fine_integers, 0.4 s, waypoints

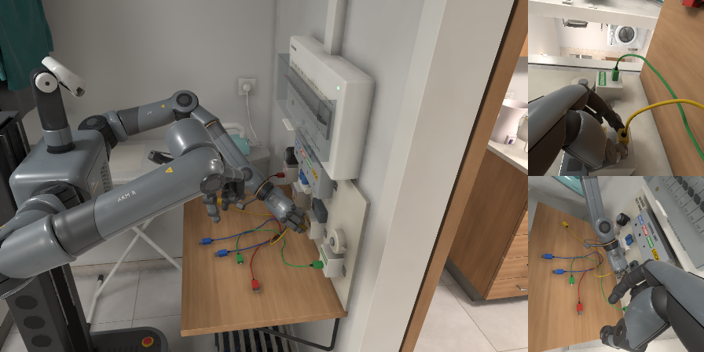R 454 -301 335, 4 -7 -100, 58 81 -4, 18, tips 17 22 123, 26 70 125, 6 44 75, -13 40 67. L 698 -82 105, 75 -3 -67, -15 96 -22, 4, tips 15 -32 123, 25 -60 125, 6 -45 63, -14 -43 57. Base. Camera 420 -981 815, 15 85 -50, 99 -16 3
45378,-30055,33464,9459,29331,-882,1818,1677,2225,12336,2562,6999,12472,560,4386,7500,-1311,4028,6675,69805,-8159,10469,-2885,22864,-1715,392,1538,-3222,12305,2465,-5978,12460,560,-4550,6286,-1359,-4322,5671,0,0,0

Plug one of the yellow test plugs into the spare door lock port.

45541,-30085,33390,9463,29345,-887,1828,1606,2256,12333,2535,7033,12475,560,4392,7438,-1328,4026,6686,71149,-7874,10185,-2916,22831,-1707,0,1992,-5628,11375,2267,-3649,11414,560,-4552,6277,-1360,-4319,5679,6,0,-2
